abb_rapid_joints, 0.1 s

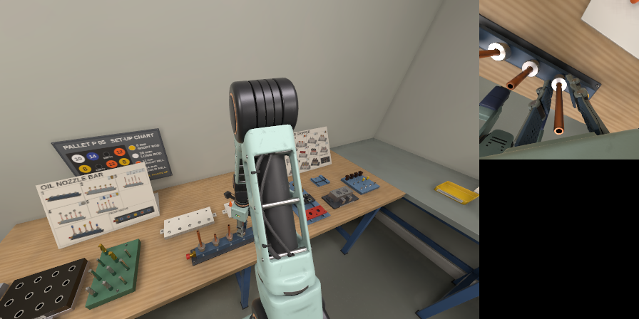R joints 5 27 -6 129 7 25 -61, 394 -68 79, 0 0 -100, 70 -71 0, 30. Torso joints 403. Base. Camera 2 102 739, 77 -31 -55, -37 -93 0
MoveAbsJ [5.2,27.2,-6.1,128.5,6.7,24.6,-61.4], vmax, fine, tool0;
g_MoveTo 29.9;
Set_torso [403.4];
Set_base [0.0,0.0,0.0];

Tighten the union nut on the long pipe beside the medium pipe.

MoveAbsJ [-2.2,27.8,-14.5,128.5,15.9,25.3,-40.2], vmax, fine, tool0;
g_MoveTo 0.0;
Set_base [-0.1,-0.2,0.0];
